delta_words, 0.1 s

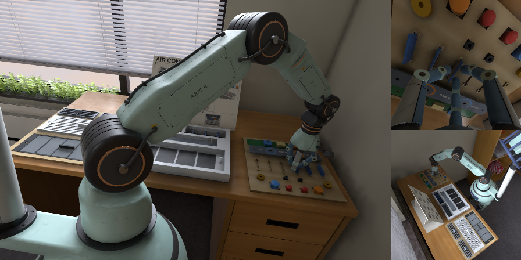R 409 531 630, 0 100 0, -100 0 9, 21, tips 0 -19 147, 16 9 146, -16 9 147. Base. Camera 562, 4 54 84, 100 -7 0

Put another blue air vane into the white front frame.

R down 4 tipleft 1 open 1t500500500i500500500m500500500 B500500500
